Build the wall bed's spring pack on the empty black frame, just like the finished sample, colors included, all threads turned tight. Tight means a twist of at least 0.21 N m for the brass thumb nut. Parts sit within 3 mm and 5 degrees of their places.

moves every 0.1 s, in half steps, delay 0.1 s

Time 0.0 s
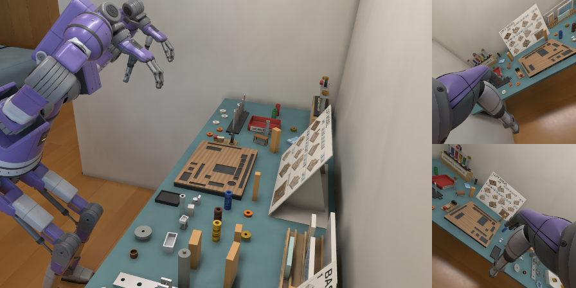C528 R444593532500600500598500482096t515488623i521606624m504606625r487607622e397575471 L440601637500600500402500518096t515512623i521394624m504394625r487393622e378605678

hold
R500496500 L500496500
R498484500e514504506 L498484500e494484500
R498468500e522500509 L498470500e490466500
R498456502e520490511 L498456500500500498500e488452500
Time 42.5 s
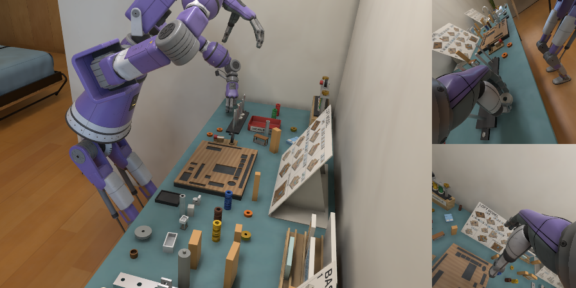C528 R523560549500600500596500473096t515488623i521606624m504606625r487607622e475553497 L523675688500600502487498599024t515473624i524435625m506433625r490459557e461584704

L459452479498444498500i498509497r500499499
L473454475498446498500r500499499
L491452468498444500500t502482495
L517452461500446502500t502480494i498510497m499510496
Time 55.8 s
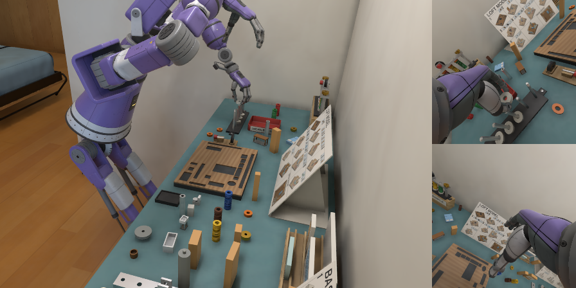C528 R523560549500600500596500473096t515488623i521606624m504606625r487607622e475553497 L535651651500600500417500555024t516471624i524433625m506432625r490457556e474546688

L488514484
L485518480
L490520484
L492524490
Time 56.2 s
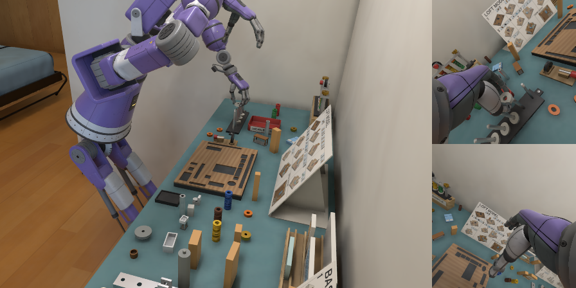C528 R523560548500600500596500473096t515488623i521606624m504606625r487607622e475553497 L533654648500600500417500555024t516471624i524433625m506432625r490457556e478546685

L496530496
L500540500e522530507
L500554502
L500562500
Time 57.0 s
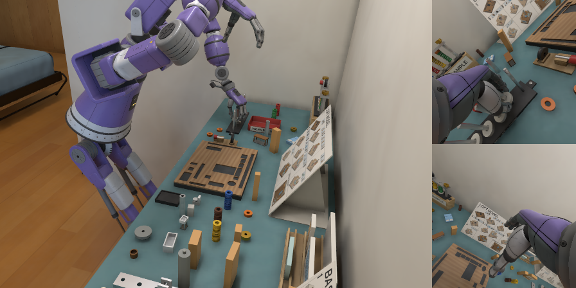C528 R523560549500600500596500473096t515488623i521606624m504606625r487607622e475552497 L532675647500600500417500555024t516471624i524433625m506432625r490457556e489562686

L498526500
L500512500
L500504500
hold
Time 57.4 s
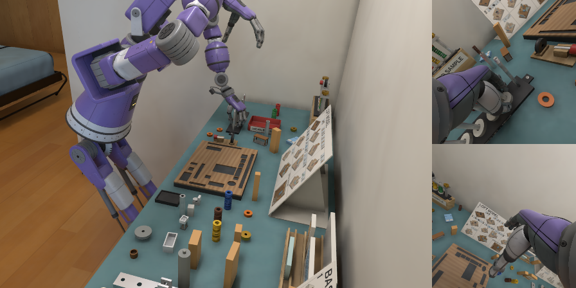C528 R523560549500600500596500473096t515488623i521606624m504606625r487607622e475552497 L532679647500600500417500555024t516471624i524433625m506432625r490457556e491565686

hold
L500502500500502500500t501489497i499506499m500507498
L500502500500504500500t500501500i500501500m500501500
Li500499500m500499500
L500500500500500500500t500501500i500498500m500498500
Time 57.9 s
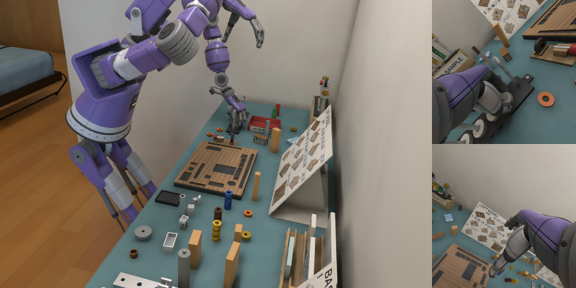C528 R523560549500600500596500473096t515488623i521606624m504606625r487607622e475552497 L532679647500600500418500557027t516473624i524433625m506431625r490457556e490566687

Lt500501500i500497500m500497500
L500500500500498500500t500502500i500497500m500497500
L500492502t500509500i500493500m500492500r500501504
L500478502500498500500t499508500r500503506
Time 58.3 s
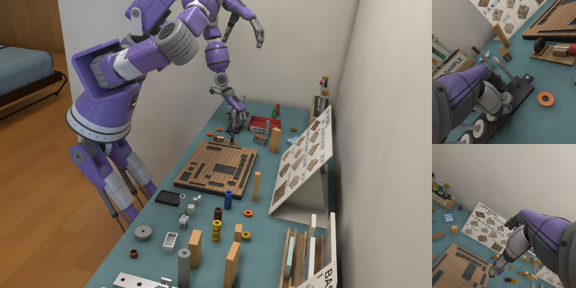C528 R523560549500600500596500473096t515488623i521606624m504606625r487607622e475552497 L532679647500600500417500556034t516476624i525428625m506427625r490457556e490565687

L500458500i499496500m500497500r500503507
L500440498m500501500r500501506
L500422498r500500504
L500410500r500499503
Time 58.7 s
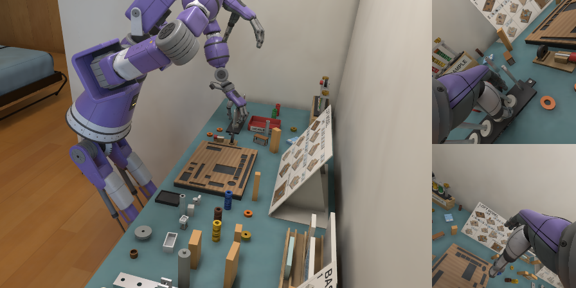C528 R523560549500600500596500473096t515488623i521606624m504606625r487607622e475552497 L532669647500600500417500556044t515482624i524424625m506424625r490460564e486554685

L504410502r500500502
L510416506500498502500t500497500i500502500m500503500
L529434517500494502500t500495500m500502500
L551456528500492500500t501482497i499509499m500508498r500500498
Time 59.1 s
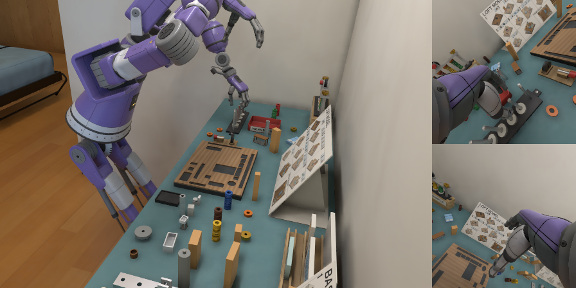C528 R523560548500600500596500473096t515488623i521606624m504606625r487607622e475552497 L535649649500600500416500554040t515480624i524426625m506426625r490460566e475543685

L575484542500488500500t500499500i500501500m500501500r499500500
L596504553500484500500t501488498i500507499m500508498r500500499
L606518561500482500500t499508502i501498501m500498501r500500501
L614522564500480500500
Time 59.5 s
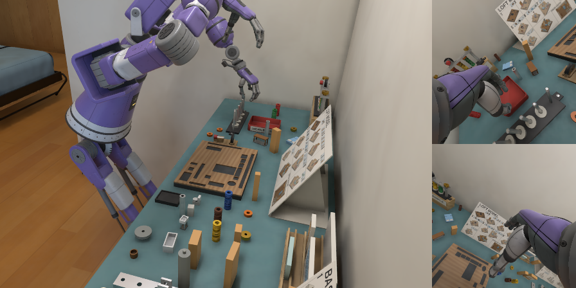C528 R523560549500600500596500473096t515488623i521606624m504606625r487607622e475552497 L550648658500600500411500546025t516471623i523431625m506431624r490460565e480552688

L614522564500480498500
L612522563502480498500t500503500i500498500
L600520557502482498500
L586518547500486498500
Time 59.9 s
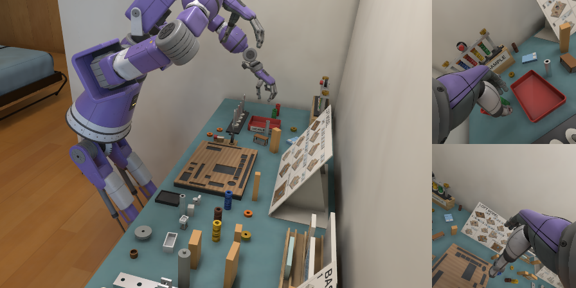C528 R523560549500600500596500473096t515488623i521606624m504606625r487607622e475552497 L573653671499600500406499533036t515478624i524428626m506428625r490460566e491567687

L559514534500490498500e532550485
L539510523502492496500
L520504509
hold
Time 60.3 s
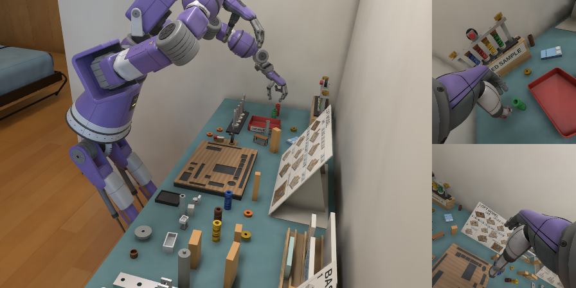C528 R523560549500600500596500473096t515488623i521606624m504606625r487607622e475553497 L584655678500600500404500527036t515478624i524427625m506428625r490460566e496574684

hold
L500502500500500500500
hold
hold
hold
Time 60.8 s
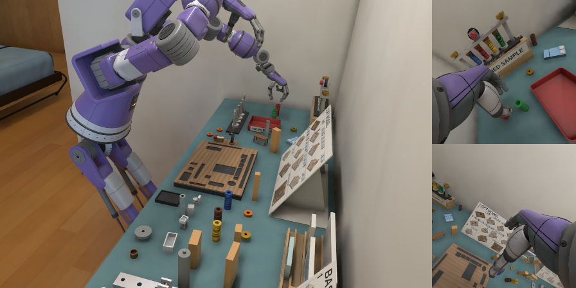C528 R523560549500600500596500473096t515488623i521606624m504606625r487607622e475553497 L585655678500600500404500527036t515478624i524427625m506428625r490460566e496574684

L498508496
L498520494
L498536490e504522502
L498548488
L496550492
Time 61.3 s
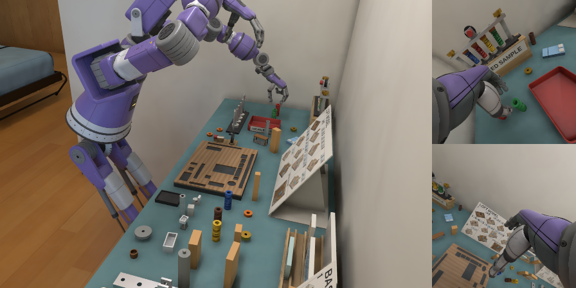C528 R523560548500600500596500473096t515488623i521606624m504606625r487607622e475553497 L585660676500600500404500527036t515478624i524427625m506428625r490460566e497578684

L498546494
L500542498
L500538500
L500528500
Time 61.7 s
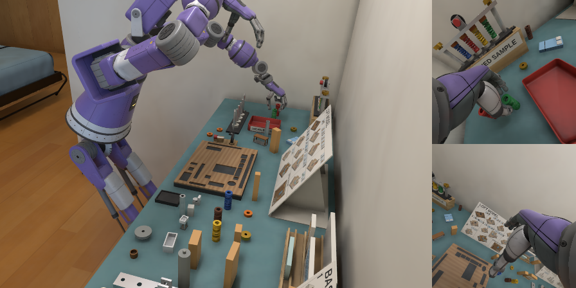C528 R523560549500600500596500473096t515488623i521606624m504606625r487607622e475553497 L584670675500600500404500527036t515478624i524427625m506428625r490460566e499584683

L500518500
L500510500
hold
hold
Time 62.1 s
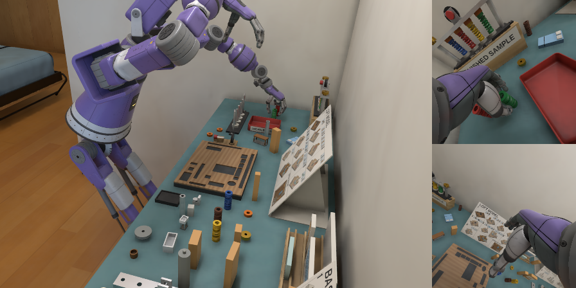C528 R523560549500600500596500473096t515488623i521606624m504606625r487607622e475553497 L584674675500600500404500527036t515478624i524427625m506428625r490460566e499586682

hold
L500500500500502500500t500494500i500506500m500505500
L500500500500504500500t500489500i500512500m500511500
L500500502500502500500t501495499i500503499m500502499
L500498500500498500500t502482495i499509497m500508497r500500498
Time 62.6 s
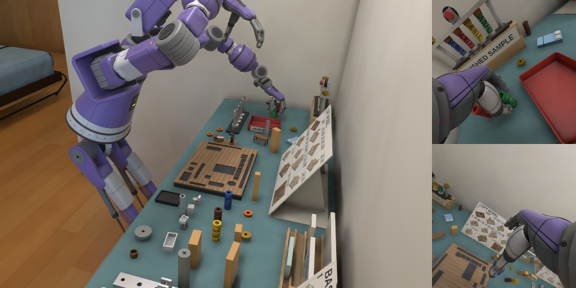C528 R523560549500600500596500473096t515488623i521606624m504606625r487607622e475553497 L584674675500600500404500528022t515472624i524435626m506435625r490460566e499586682

L500500500t500502500i500504500m500503500r500500501
Lt500505501i500498501m500500501
Lt501490497i499504499m500505498r500500499
Lt503471489i498511495m499511494r500500497
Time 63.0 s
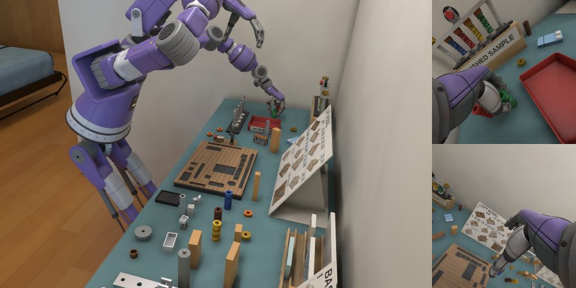C528 R523560549500600500596500473096t515488623i521606624m504606625r487607622e475553497 L584674675500600500404500527022t515472624i524436625m506436625r490460566e499586682

Lt504464485i497517494m499516493
Lt502474490i498514496m499513495r500500497
L500498500r500500497
L500492500i498514495m500514494
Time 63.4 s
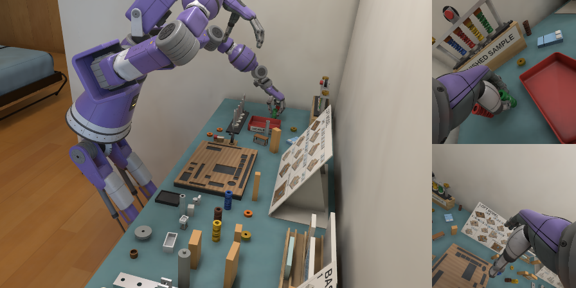C528 R523560549500600500596500473096t515488623i521606624m504606625r487607622e475553497 L584674675500600500404500527016t516467623i524437625m506437624r490460562e499586682

L498482500r500500497
L492468496t502476490i498513495m500513494
L484456491500502500500t502476491i498512496m499512495r500499497
L465446483500508500500t502475489i498513495m499513494
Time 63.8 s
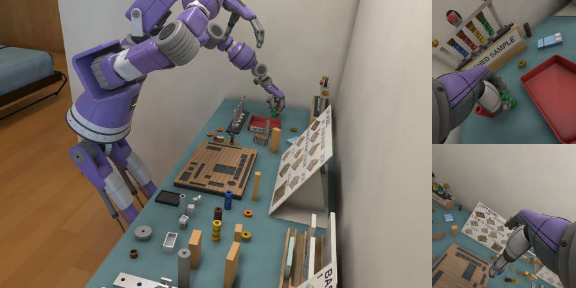C528 R523560549500600500596500473096t515488623i521606624m504606625r487607622e475553497 L583668675500600500404500528016t516468623i524437625m506437624r490460559e497581684

L445442474500510500500t502472488i498515495m499515494r500499498
L425448464500514502500t503469486i498516494m500516493r500499498e447434530
L409452457500518502500t503468485i497517493m500517492e443426524
L400456453500518502500t504469485m500516492r500499499
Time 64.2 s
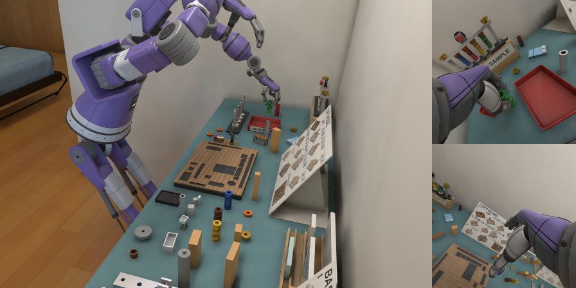C528 R523560549500600500596500473096t515488623i521606624m504606625r487607622e475553497 L571658669501600501406501535015t515467623i524437625m505437625r490458557e486567690

L398456451498518502500t504471487i497516494m500515493r500499499
L396456451498520502500
L400458453500520502500
L415464461500516502500t504472488i497515494
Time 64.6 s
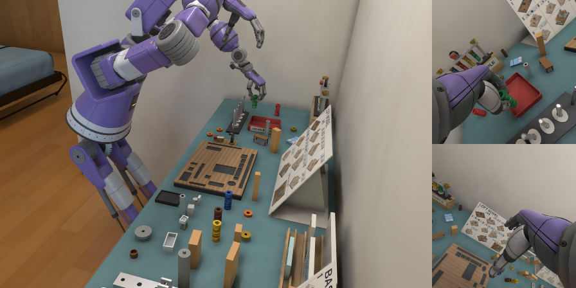C528 R523560549500600500596500473096t515488623i521606624m504606625r487607622e475553497 L550648658501600500412501548015t515467623i524438625m506437625r490457555e474552691

L429470466500514504500t504473488m500514493
L449480476500510504500t504474489i497514495
L470488485500506502500m500514494
L486494492
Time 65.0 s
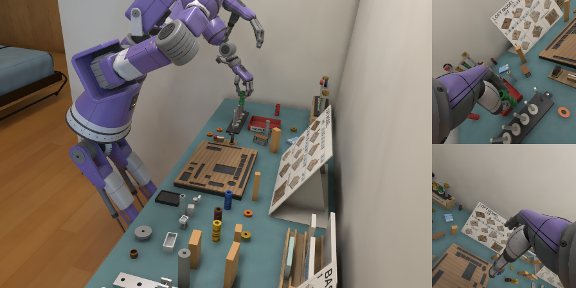C528 R523560549500600500596500473096t515488623i521606624m504606625r487607622e475553497 L536643652500600500417500555015t515467623i524437625m506437625r490457555e467546691

hold
Lt503475490
Lm499513494
Li497514495
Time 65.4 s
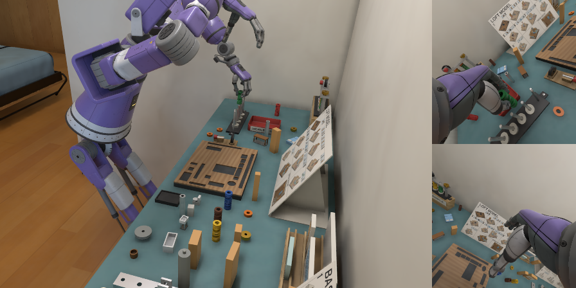C528 R523560549500600500596500473096t515488623i521606624m504606625r487607622e475553497 L535642652500600500417500556015t515467623i524437625m506437625r490457555e466546691

Lt504476490
hold
hold
L496504494t504474489i497515494m500514493
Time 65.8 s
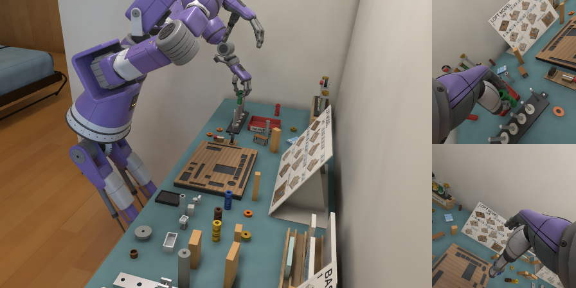C528 R523560549500600500596500473096t515488623i521606624m504606625r487607622e475553497 L535643651500600500417500555015t515467623i524437625m505437625r490457555e466546691

L492508488
L488514484t504473488
L487520480t504472488i497516494
L490526484t504471487m500515493
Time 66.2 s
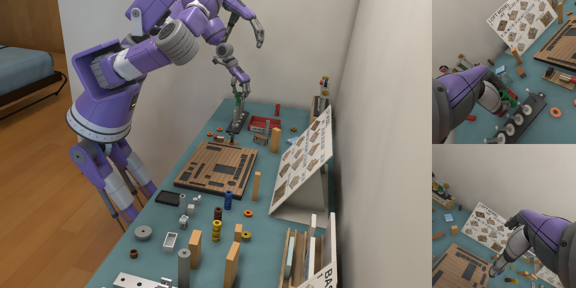C528 R523560549500600500596500473096t515488623i521606624m504606625r487607622e475553497 L533645648500600500417500556015t515467623i523437625m505437624r490457555e471542686

L494528492
L498538498
L500550500e546520487
L500566502e556532486
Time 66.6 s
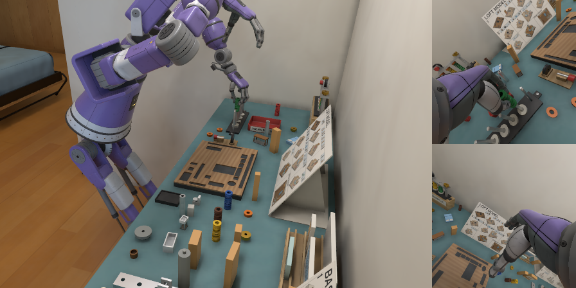C528 R523560549500600500596500473096t515488623i521606624m504606625r487607622e475553497 L532654647500600500417500556015t515467623i523437625m504437624r490457555e480543682

L500570502e556540486
L500564500e550540488
L500548500e534534495
L500530500e520522497
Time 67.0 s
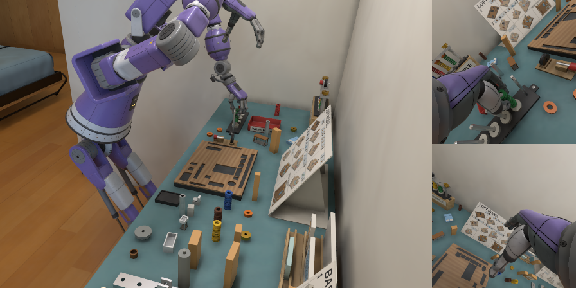C528 R523559549500600500596500473096t515488623i521606624m504606625r487607622e475552497 L533667647500600500417500556015t515467623i523437625m504437624r490457555e489551680

L500516500e510516500
L500504500
hold
Lt503472487
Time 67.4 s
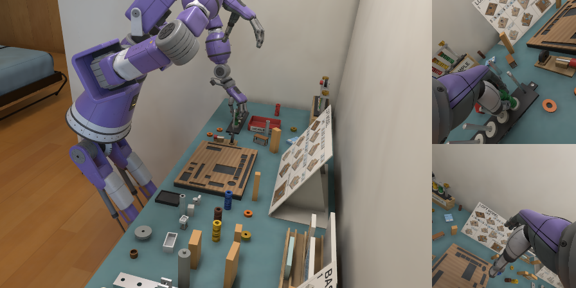C528 R523560549500600500596500473096t515488623i521606624m504606625r487607622e475553497 L533669647500600500417500556015t515467623i523437625m504437624r490457555e491553680

hold
L500502500t502478492i499513496m501511495
L500502500502502500500t501492498i500504499m501504499
L500502500502504500500t500501500i500499500m500499500
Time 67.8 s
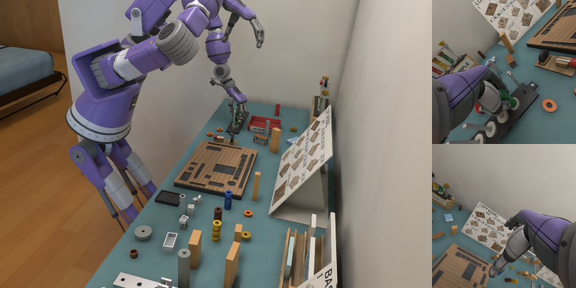C528 R523560549500600500596500473096t515488623i521606624m504606625r487607622e475553497 L533669648500600500417500556016t515468623i524437625m505437624r490457555e491553680

Lt500501500i499498500
Lt500501500i499498500m499498500
L500500500500498500500t500501500i499498500m500498500
Lt500506500i500494500m500494500r500501502
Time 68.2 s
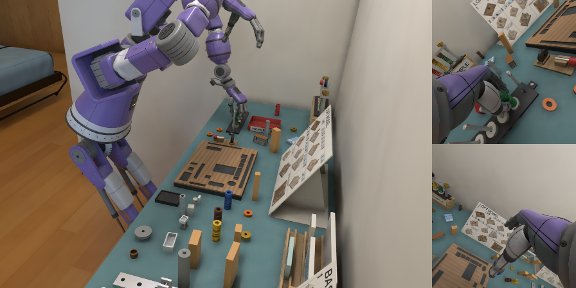C528 R523560549500600500596500473096t515488623i521606624m504606625r487607622e475553497 L533669648500600500418500557021t515470624i523434625m504435625r490457555e491553680

L500492500t501509500i500492500m501493500r500501505
L500482500500498500500t501507500i501495500r500502508
L500464498i501499500m501498500r500502506
L500448498500496500500r500501505
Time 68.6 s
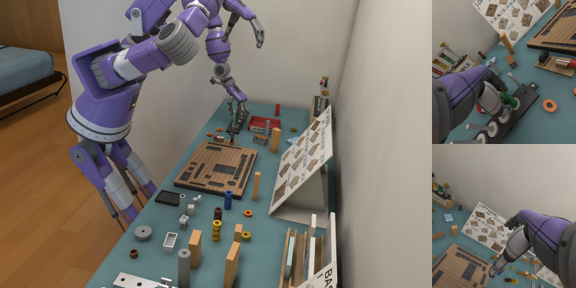C528 R523560549500600500596500473096t515488623i521606624m504606625r487607622e475553497 L533664647501600500417500555035t515478624i524428625m505428625r490460563e489549679

L500426494500494502500r500500503
L502408492500490500500t500500501m501500501
L502398488500486500500
L500390486500484500500r500500501
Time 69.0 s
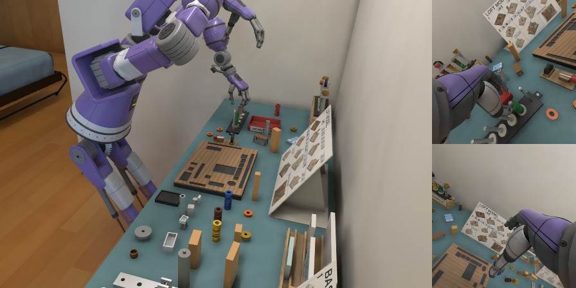C528 R523560549500600500596500473096t515488623i521606624m504606625r487607622e475553497 L533647646501600500413500549035t515478624i524429625m506428625r490459565e479535675

L500388486500482502500
L500388486498482502500
L499396484498484502500e418464495
L502400486500484500500e422482508
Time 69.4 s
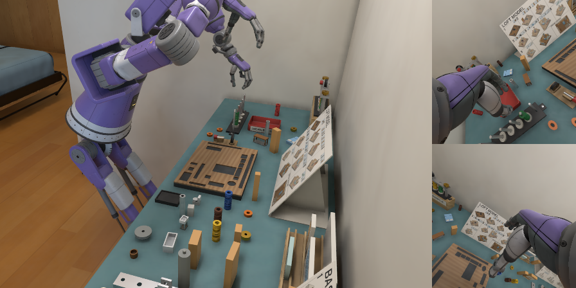C528 R523560549500600500596500473096t515488623i521606624m504606625r487607622e475553497 L532621642500600500407500537034t515478625i524429625m506428626r490460566e461524671

L502410490500484500500e433498520
L502422492500486500500e449510526
L502444492500492500500e469512521
L502464494500494500500e482510515
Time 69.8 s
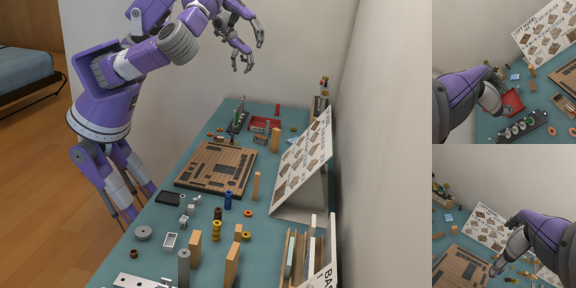C528 R523560549500600500596500473096t515488623i521606624m504606625r487607622e475553497 L533607641500600500404500529034t515478625i524429625m506428626r490460566e450524675

L502482496
L500494498
hold
hold
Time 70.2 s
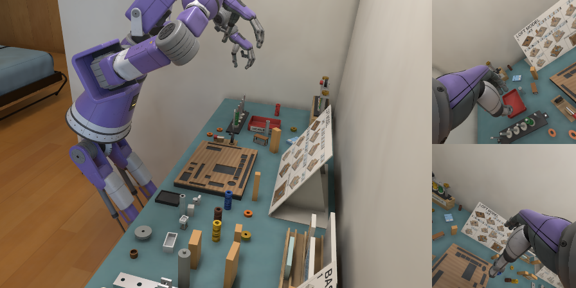C528 R523560549500600500596500473096t515488623i521606624m504606625r487607622e475553497 L533605640500600500404500528034t515478625i524429625m506428626r490460566e448525676

hold
L500502504
L496502512
L493506526498500500500e485524530
L489512536496500498500e478540549
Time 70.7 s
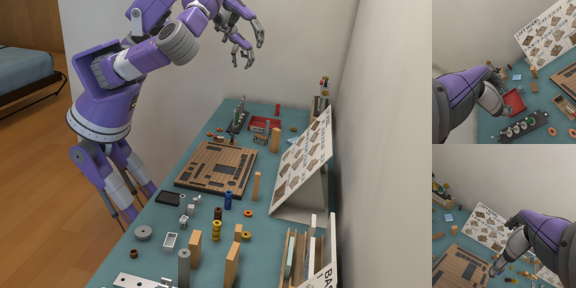C528 R523560548500600500596500473096t515488623i521606624m504606625r487607622e475553497 L532605643500600499404500528034t515478625i524429625m506428626r490460566e447527679

L485522542496502498500e476556559
L483532543496506500500e476572565
L481544535496510502500e482586569
L483552521496514502500e490598566
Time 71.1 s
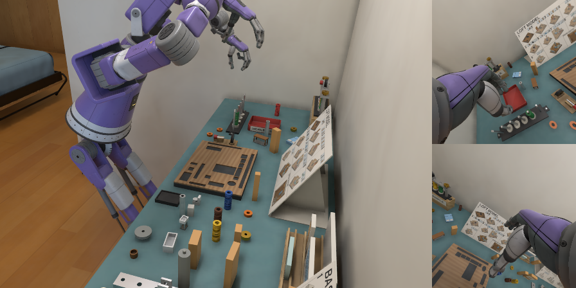C528 R523560549500600500596500473096t515488623i521606624m504606625r487607622e475553497 L529612651500600496405502531034t515478625i524429625m506428626r490460566e442542693

L488558502498520502500e504602558
L492562486500524502500e520604547
L497556472502528502500e529598537
L499550462504530500500e537588525
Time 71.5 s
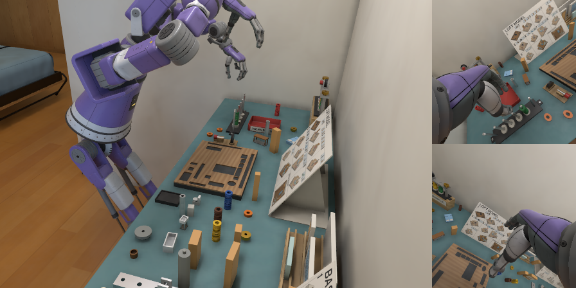C528 R523560549500600500596500473096t515488623i521606624m504606625r487607622e475552497 L527624649498600495412501547034t515478625i524429625m506428626r490460566e445563703

L503544458504530498500e542576515
L505532458506526498500e544558507
L503522466506520498500e534542503
L501516474504516498500e526528499
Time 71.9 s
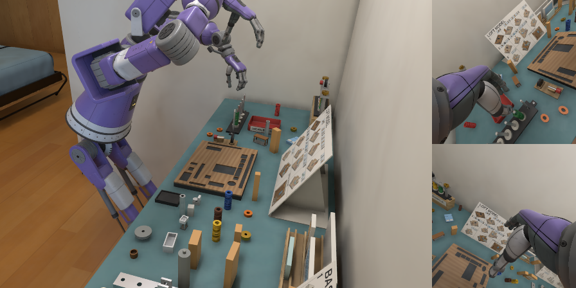C528 R523560549500600500596500473096t515488623i521606624m504606625r487607622e475553497 L527631641499600499422500563034t515478625i524429625m506428626r490460566e453576705

L502506486502508498500e514516500
Le502506502
hold
hold
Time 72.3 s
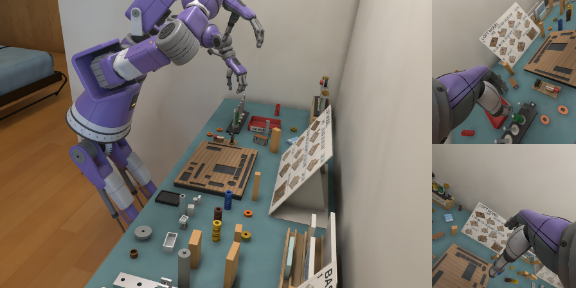C528 R523560549500600500596500473096t515488623i521606624m504606625r487607622e475553497 L528632639500600500424500565034t515478625i524429625m506428626r490460566e455578705

hold
L500502488t500501500i500499500m500499500
L499504470
L496510444500502500500
L496514422
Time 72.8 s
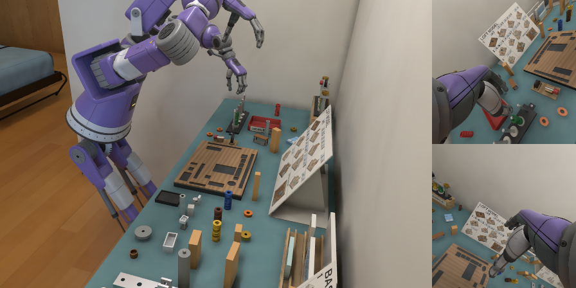C528 R523560549500600500596500473096t515488623i521606624m504606625r487607622e475552497 L527633633500600500425500566036t515479625i524428625m506427626r490460566e459580705

L493516396500502500500
L492518380500502500500
L492520370
L492520370500502500500
